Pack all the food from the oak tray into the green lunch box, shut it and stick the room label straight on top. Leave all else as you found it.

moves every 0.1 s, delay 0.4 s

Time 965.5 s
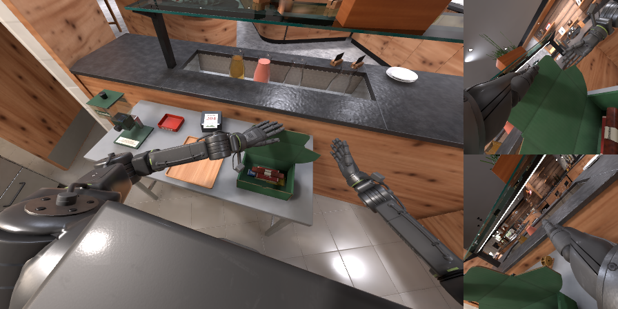C556 R589619336416503554554508584025t547587562i523621581m504629585r485622582l467603571e616593223 L530614340545583533425555463027t546413562i522375576m503370584r485378581l466397571e419599304 E517556

L498533494509500499500i499505504m500504505
L499531498514500497500i498503502
L500531501516500496500i498502501
L501528505516500496500i498500499m501504504
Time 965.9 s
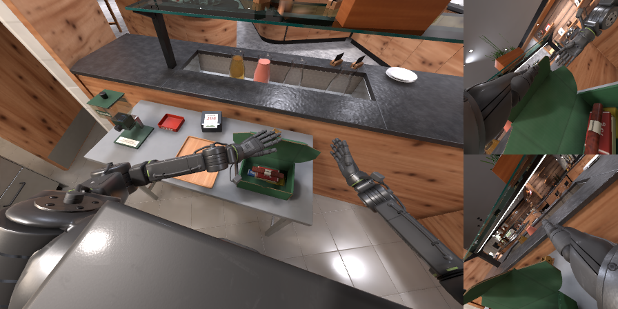C556 R589619336416503554554508583025t547587562i523621581m504629585r485622582l467603571e616593223 L528622333545583533425556463026t546413562i525378580m503370584r486378582l466397571e417605296 E517556

L501524507515499497500i497500499
L501521509514499497500i497498498
L501518509513499498500i497502503m501503502
L501514506509499498500
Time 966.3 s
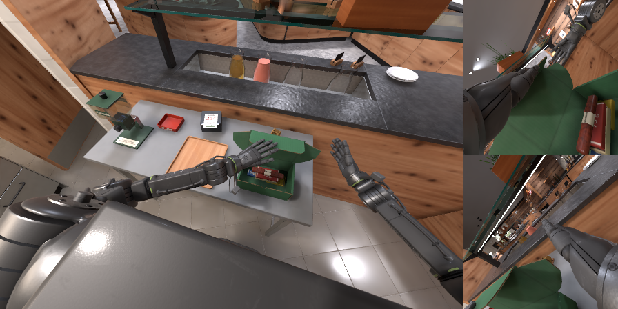C556 R589619336416503554554508583025t547587562i523621581m504629585r485622582l467603571e616592223 L528630333548576543428562470025t546413562i524381581m503370585r486378582l466397572e417611287 E517556

Lm502503503
L499504501502499500500i497500501m502504504
Lm502503504
Li497501502
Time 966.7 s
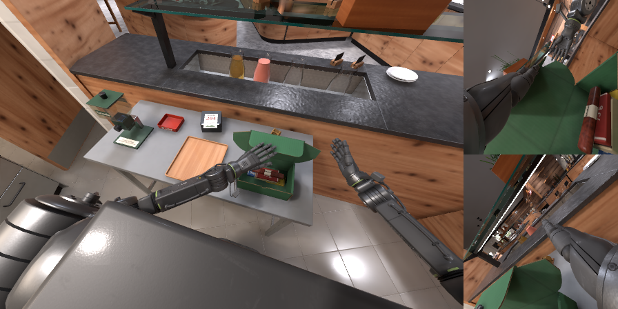C556 R589619336416503554554508583025t547587562i523621581m504629585r485622582l467603571e616592223 L529636336551566555430569481025t546413562i523380580m503371585r485378582l466397571e422618276 E517556

hold
L499498501499500500500
R499500502 L499487500493499496500m502503504
R499501504 L498474499487498491500
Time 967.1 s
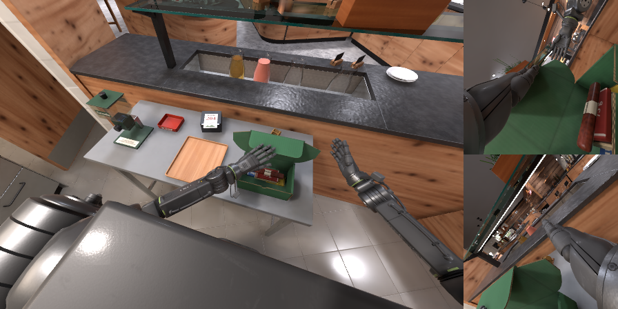C556 R589619336416503554554508583025t547587562i523621581m504629585r485622582l467603571e616592223 L529638336551563558431571484024t546413562i523380581m503371585r485378582l466397571e425620272 E517556

R498502506 L496465499482498488500
R498502507 L494461499480498486500i497500501e486487516
R498502508 L491463500480497485500e485487514
R498502508 L487466501480497485500i499499500m499500499e485489509
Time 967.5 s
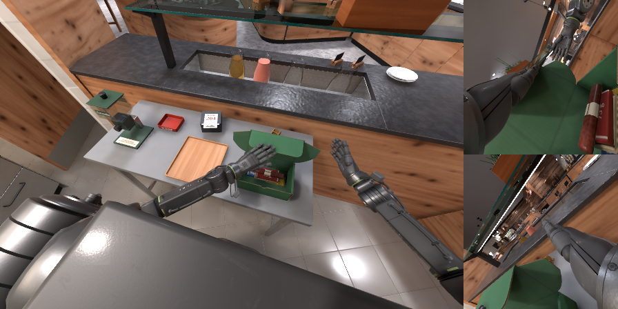C556 R589620336416503554554508584025t547587562i523621581m504629585r485622582l467603571e616593224 L529635336553564555434572480024t546413562i522381583m504371586r485378582l466397572e423619274 E517556

R498503507 L484471503480497484500i502499498m499498497e484490505
R499502507 L480475504480498484500i503500499e483490501
R498502507 L476479506480497485500i502500500m499498498
R498502507 L473483506480497485500i501501500
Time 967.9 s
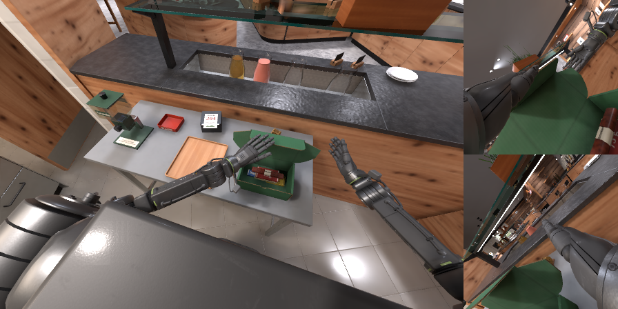C556 R589621338416503554554508584025t547587562i523621581m504629585r485622582l467603571e615593225 L527625336561566544444575464023t546413562i520381583m505374589r485378582l466397571e420616278 E517556

R498502507 L470486508480497485500i501497496
R498502507 L469489509480498485500
R498502507 L469492511480498485500
R498502507 L471494512480497485500
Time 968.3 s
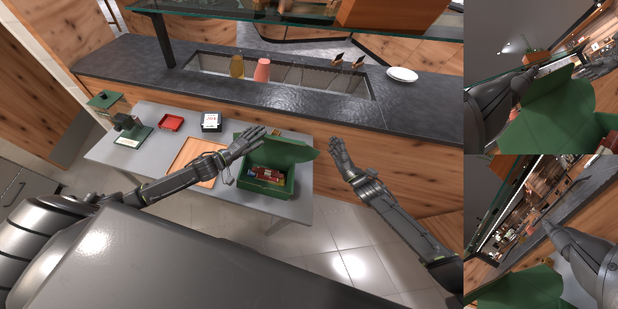C556 R589622341416503554554508584025t547587562i523621581m504629585r485622582l467603571e614594228 L520617337572563530460572444023t546413562i522382585m504371586r485378582l466397572e412612278 E517556

R498502507 L474496515480497485500i500501500
R498502507 L477497518480497485500
R497502506 L481500521480497485500i500497497
R497502507 L485502523480497485500
